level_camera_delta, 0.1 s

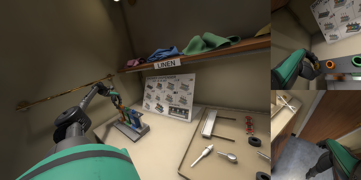R 371 347 -166, 0 100 0, 91 0 41, 96, tips 15 -12 123, 21 106 124, 4 106 125, -13 107 122, -28 104 102. L -222 294 747, 1 100 -1, -49 0 -87, 19, tips 16 -29 124, 24 -62 125, 6 -63 125, -10 -42 56, -22 -42 51. Base. Head 67 9. Camera 440, -8 27 96, 96 27 0

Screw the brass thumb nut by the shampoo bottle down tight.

R500500499 L500496500500496499501t500500499i501498500m500499500r500501500l501501501 B500500500 E500500
